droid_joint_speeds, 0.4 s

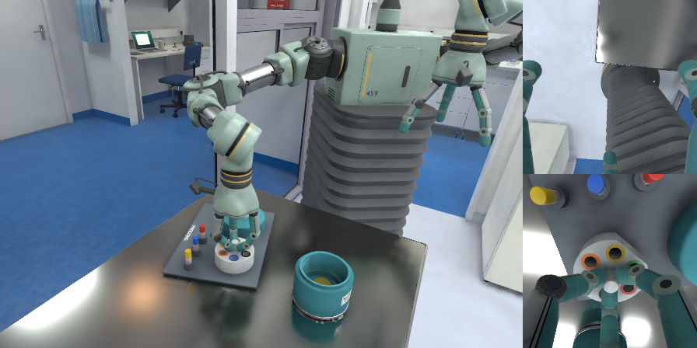R joints 62 63 -64 86 -138 110 41, 490 -466 58, -1 0 -100, -55 84 0, 10, tips 0 -12 146, 12 7 146, -12 6 146. L joints 109 7 -85 88 -113 121 -48, 451 -43 308, 0 0 -100, 0 -100 0, 142, tips 0 82 147, 71 -41 147, -71 -41 147. Torso joints 430. Base. Camera 1069 -500 517, -88 13 -45, 12 99 5

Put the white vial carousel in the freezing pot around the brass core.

[0.13, 0.02, -0.03, 0.03, -0.01, 0.14, -0.06, 1.00, 0.000, 0.000, 0.000, 0.000, 0.000, 0.000, 0.002, -0.002, -0.002, 0.00, 0.00, 0.00, 0.00, 0.00, 0.00, 0.00, 0.00, 0.000, 0.000, 0.000, 0.000, 0.000, 0.000, 0.000, 0.000, 0.000, 0.000, 0.000, 0.000, 0.000]
